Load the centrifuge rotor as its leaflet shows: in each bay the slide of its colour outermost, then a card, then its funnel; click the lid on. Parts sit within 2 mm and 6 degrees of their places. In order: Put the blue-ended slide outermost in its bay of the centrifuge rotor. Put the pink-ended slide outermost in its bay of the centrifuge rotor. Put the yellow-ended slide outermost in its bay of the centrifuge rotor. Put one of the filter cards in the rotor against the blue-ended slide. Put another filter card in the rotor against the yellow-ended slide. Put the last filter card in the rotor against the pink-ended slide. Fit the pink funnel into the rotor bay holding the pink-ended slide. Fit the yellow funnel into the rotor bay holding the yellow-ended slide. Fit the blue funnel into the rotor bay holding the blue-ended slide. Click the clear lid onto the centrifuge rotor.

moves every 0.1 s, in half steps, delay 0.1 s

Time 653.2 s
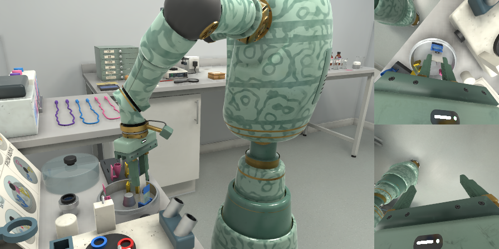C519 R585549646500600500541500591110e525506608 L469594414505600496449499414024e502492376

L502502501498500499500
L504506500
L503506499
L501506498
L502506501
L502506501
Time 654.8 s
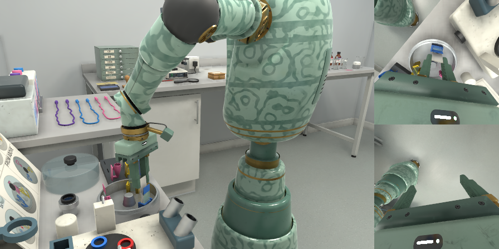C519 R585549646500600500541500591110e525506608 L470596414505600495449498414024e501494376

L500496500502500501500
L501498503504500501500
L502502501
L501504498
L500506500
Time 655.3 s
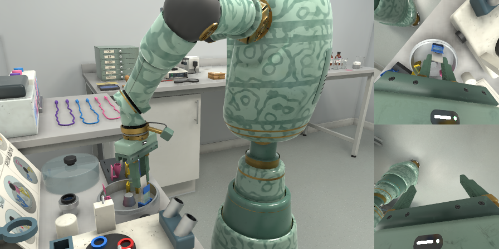C519 R585549646500600500541500591110e525506608 L470596414505600497449500414024e502493376

L500508500
L501510498501500503500
L503510497504500506500
L503510497504500506500
L503508499504500506500
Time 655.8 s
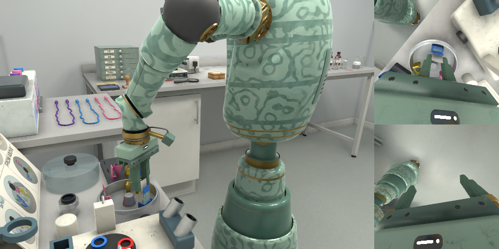C519 R585549646500600500540500591110e525506608 L470599414502600499449500414024e502493376

L503510499
L503510499501500503500
L500510500
L500510500
L502510501
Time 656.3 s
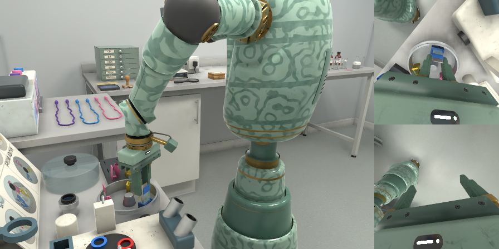C519 R585549646500600500541500591110e525506608 L470602414500600500449500414024e501495376

L502510501501500503500
L500508500
L501506498
hold
hold
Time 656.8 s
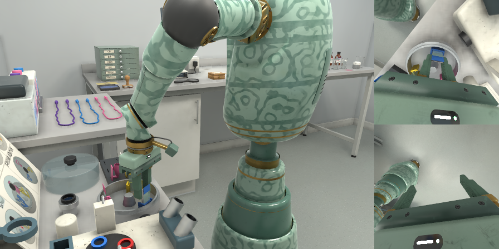C519 R585549646500600500541500591110e525506608 L470603414499600500449500414024e501496376

hold
L500500500500500500513
hold
hold
L500488500
L500472500
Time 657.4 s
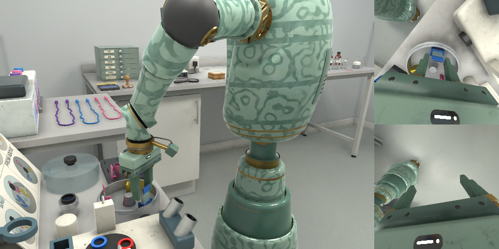C519 R585549646500600500540500591110e525506608 L470603414499600500449500414037e501495376

L499454504500494500500
L497442507500484500500
L492450520501458498500
L483470536499424497500
L480488546499402497500
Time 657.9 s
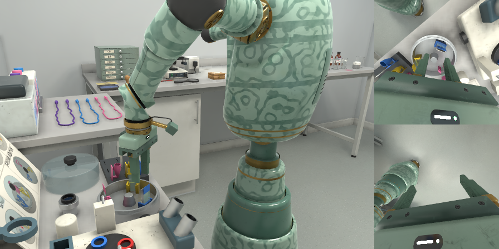C519 R586549646500600500541500591110e525506608 L468591419499600500480500402037e503490375

L479498548501396498500
L479500548500394500500
L478500549500394500500
L478500549501394498500
L478500549501394498500
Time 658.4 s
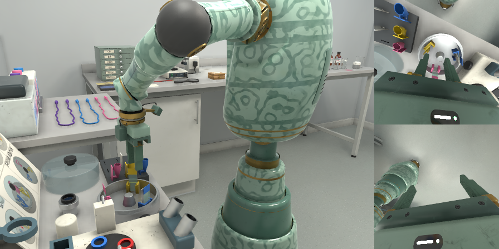C519 R585549646500600500540500591110e525506608 L462591432499600500572501430037e497502379

L478498549500396500500
L478498549500396500500
L478498549502394501500
L479500548502394501500e471530529
L479500548500394500500e470530531
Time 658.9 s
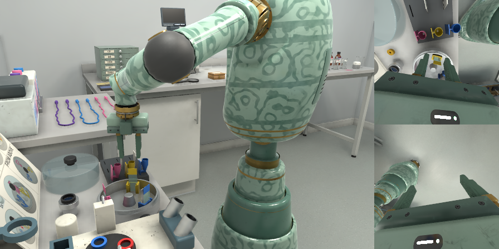C519 R585549646500600500541500591110e525506608 L456590445498600500597502523037e490513385

L478500549502396501500
L478500549502396501500
L479498548502394501500
L479498548500394500500
L477500547499394502500
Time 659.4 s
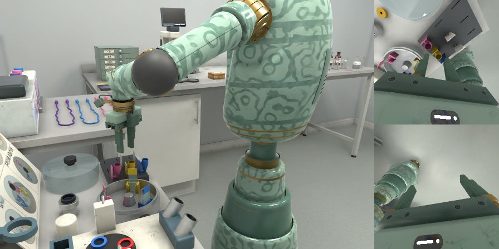C519 R585549646500600500541500591110e525506608 L449590459497600499533502594037e482522396

L477506547501396503500
L480516546501400503500
L486526535499424502500
L493532519499458502500
L498526506502484501500
